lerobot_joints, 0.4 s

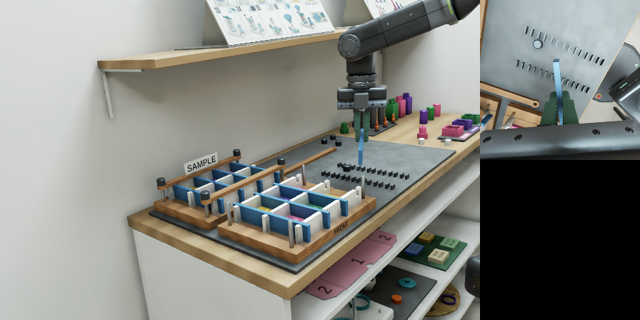R joints -36 17 91 0 72 -103, 424 187 128, 0 0 -100, -65 -76 0, 7. Torso joints 327. Base. Camera -386 845 414, 88 -36 -30, -40 -91 -9
{"j1.pos": -36.2, "j2.pos": 16.9, "j3.pos": 91.5, "j4.pos": 0.1, "j5.pos": 71.6, "j6.pos": -102.9, "grip.pos": 6, "t1.pos": 326.8, "forward.pos": 0.0, "left.pos": 0.0, "turn_left.pos": 0.0}

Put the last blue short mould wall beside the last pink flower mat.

{"j1.pos": -41.9, "j2.pos": 18.1, "j3.pos": 87.7, "j4.pos": 0.0, "j5.pos": 73.8, "j6.pos": -114.3, "grip.pos": 0, "t1.pos": 326.8, "forward.pos": 0.0, "left.pos": 0.0, "turn_left.pos": 0.0}
